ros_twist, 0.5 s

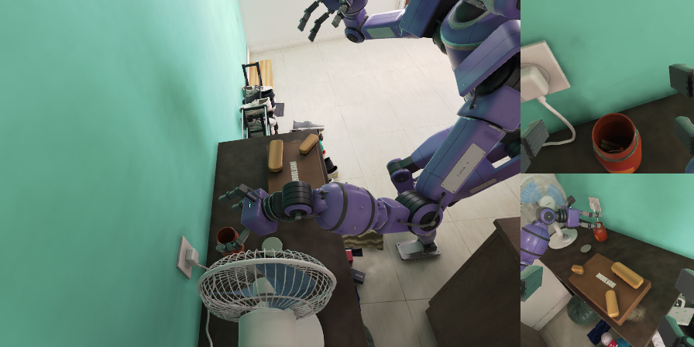R 487 -168 404, 55 69 -47, 55 -72 -42, 128. L 838 362 154, 85 -11 -51, -13 -99 0, 128. Camera 635 773 826, 10 -65 -75, -99 3 -16

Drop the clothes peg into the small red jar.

right_twist: {linear: {x: 0.000, y: 0.000, z: 0.000}, angular: {x: 0.00, y: 0.00, z: 0.00}}
right_gripper: {position: 0.128}
left_twist: {linear: {x: -0.095, y: -0.020, z: 0.124}, angular: {x: 0.02, y: 0.21, z: 0.00}}
left_gripper: {position: 0.128}
